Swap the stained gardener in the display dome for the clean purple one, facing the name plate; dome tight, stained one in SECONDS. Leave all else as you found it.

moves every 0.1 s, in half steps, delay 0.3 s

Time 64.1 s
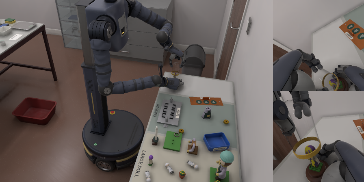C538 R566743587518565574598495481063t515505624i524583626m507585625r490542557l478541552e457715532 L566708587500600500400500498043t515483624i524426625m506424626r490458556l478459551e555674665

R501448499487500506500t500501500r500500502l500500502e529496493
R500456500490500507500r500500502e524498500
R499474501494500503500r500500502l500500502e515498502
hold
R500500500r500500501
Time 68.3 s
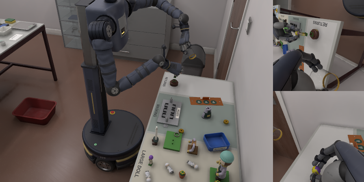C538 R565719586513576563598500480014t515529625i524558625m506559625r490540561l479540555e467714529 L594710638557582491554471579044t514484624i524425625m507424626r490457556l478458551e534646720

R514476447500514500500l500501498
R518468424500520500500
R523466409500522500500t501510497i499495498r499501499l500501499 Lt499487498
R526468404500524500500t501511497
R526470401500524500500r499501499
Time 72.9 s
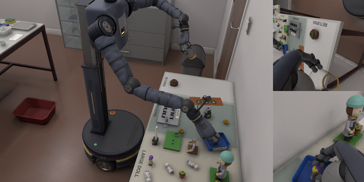C538 R602733455563577514522499403015t515528624i524558625m506559626r490543556l478542551e495694509 L594710638557582491554471579044t513484624i524426625m506424625r490457556l478458551e534646720

Rt500496500r500496503l500500503
Rt500499500r500499505l500499503
Ri500503500r500499503l501498506 Lt501487499
Rm501501500r500501505
R500484500l500500503
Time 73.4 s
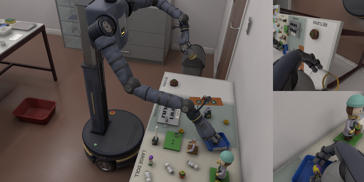C538 R602733455563577514522499403030t514522624i524568625m506568626r490542557l478541552e495694509 L594710638557582491554471579044t513484624i524426625m506424625r490457556l478458551e534646720

R499454499r500501503l500500502e494496487
R482432492500496503500r500500502
R458422484498488510500
R435430475496478514500
R417446470495472518500r500499501
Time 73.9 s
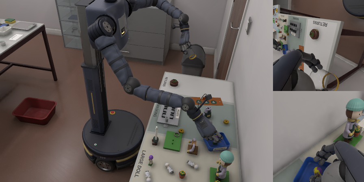C538 R602729455563577514522500403032t515523624i524570625m507570626r490541564l478540558e494694508 L594710638557582491554471579044t513484625i524426625m506424625r490457556l478458551e534646720

R405468467492470521500
R403484467490468522500
R401494465490466522500
R401498465489466521500 Lt502488498
R401500465486468518500
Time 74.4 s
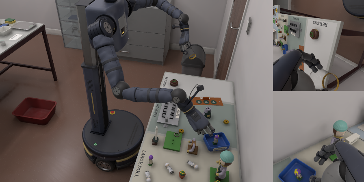C538 R580712448545587521544499410032t515524624i524570625m507570626r490540566l478539559e475691492 L594710638557582491554471579044t513484625i524426625m506424625r490457556l478458551e534646720

R400498467486468518500
R400498467485468519500
R401502468484468518500
R402510470484470515500
R402518470482470513500
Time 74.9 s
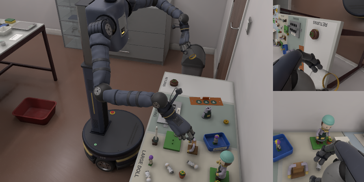C538 R552712438521596520570500428032t515524624i524570625m507570626r490540566l478539559e453683482 L594710638557582491554471579044t515484624i524426625m506424625r490457556l478458551e534646720

R409524471481470512500
R421530475484474509500
R433530480487480509500
R447528483490484507500
R467520490493490504500
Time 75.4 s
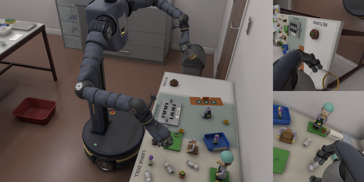C538 R527716431506600508586499449032t515524624i524570625m507570626r490540566l478539559e437678480 L594710638557582491554471579044t515484624i524426625m506424625r490457556l478458551e534646720

R485508495497496503500
Lt500487498
R500500500
hold
R506510497t500498500i500502500m500502500
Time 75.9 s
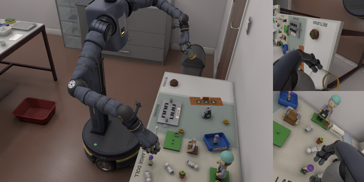C538 R515722426500600500592500461032t515524624i524570625m507570626r490540566l478539559e429678482 L594710638557582491554471579044t515484624i524426625m506424625r490457556l478458551e534646720

R518528490
R520538487
R513536491
R503530497
R499528501
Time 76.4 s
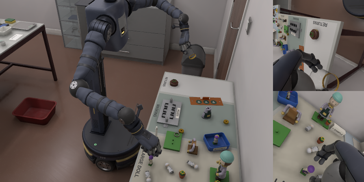C538 R517726425500600500592500461035t514522624i524572625m507572626r490540566l478539559e432679482 L594710638557582491554471579044t514484624i524426625m506424625r490457556l478458551e534646720

R499520501
R500508500
hold
hold
hold
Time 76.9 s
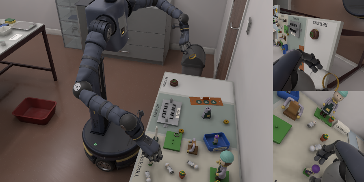C538 R518733424500600500592500460036t514522624i524572625m507572626r490540566l478539559e435682483 L594710638557582491554471579044t514484624i524426625m506424625r490457556l478458551e534646720

Rt501505500i500496500m500494499
hold
Rt500505500i500496500m500495500
Rt500504500i500496500m500496500
Rt500504500i500496500m500496500
Rt500504500i500496500m500495500
